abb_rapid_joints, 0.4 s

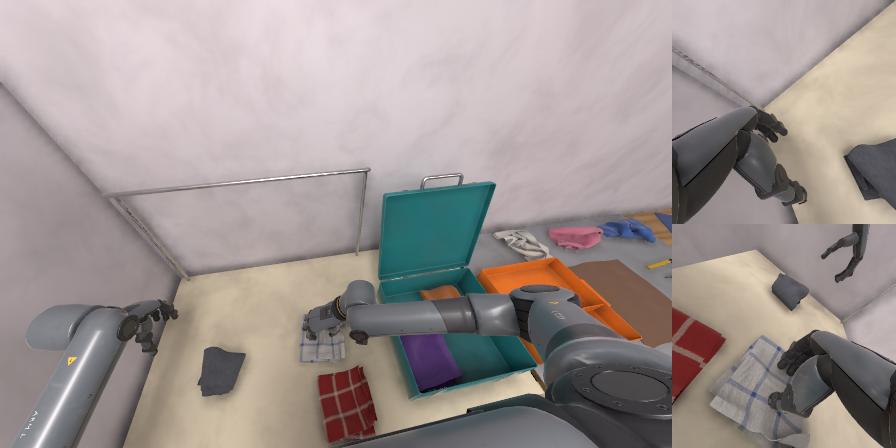R joints 33 47 -80 109 48 -34 -12, 382 -17 31, 1 -1 -100, 13 99 -1, 37, tips 17 20 124, 26 73 125, 6 74 125, -15 74 121. L joints -18 36 4 122 32 -76 11, 417 394 151, -20 0 -98, -98 -1 20, 80, tips 17 2 123, 28 -94 125, 6 -95 124, -17 -94 121. Torso joints 801. Base. Head -10 45. Camera 130 -14 758, 70 -12 -71, -17 -98 0
T_ROB_R: MoveAbsJ [32.5,47.2,-79.8,109.5,48.4,-33.6,-11.6], vmax, fine, tool0;
T_ROB_R: g_MoveTo 36.8;
T_ROB_R: Set_thumb [17.0,20.2,123.7];
T_ROB_R: Set_index [25.9,73.4,124.8];
T_ROB_R: Set_middle [5.6,73.6,124.6];
T_ROB_R: Set_ring [-15.0,73.9,121.0];
T_ROB_L: MoveAbsJ [-18.2,35.6,4.3,122.1,32.1,-76.2,10.9], vmax, fine, tool0;
T_ROB_L: g_MoveTo 79.7;
T_ROB_L: Set_thumb [16.7,1.9,123.4];
T_ROB_L: Set_index [27.9,-94.3,125.1];
T_ROB_L: Set_middle [5.6,-94.5,124.4];
T_ROB_L: Set_ring [-16.8,-94.4,121.5];
Set_torso [800.5];
Set_base [0.0,0.0,0.0];
Set_head [-9.9,45.1];

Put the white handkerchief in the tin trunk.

T_ROB_R: MoveAbsJ [32.6,46.4,-79.7,109.3,48.0,-34.2,-11.0], vmax, fine, tool0;
T_ROB_R: g_MoveTo 52.1;
T_ROB_R: Set_thumb [17.0,10.8,123.7];
T_ROB_R: Set_index [27.1,82.7,124.8];
T_ROB_R: Set_middle [5.6,82.9,124.7];
T_ROB_R: Set_ring [-16.2,83.1,121.0];
T_ROB_L: g_MoveTo 79.4;
T_ROB_L: Set_thumb [16.8,1.9,123.4];
T_ROB_L: Set_index [27.8,-94.4,125.1];
T_ROB_L: Set_middle [5.6,-93.9,124.4];
T_ROB_L: Set_ring [-16.7,-94.6,121.4];
Set_base [-0.1,0.0,0.0];
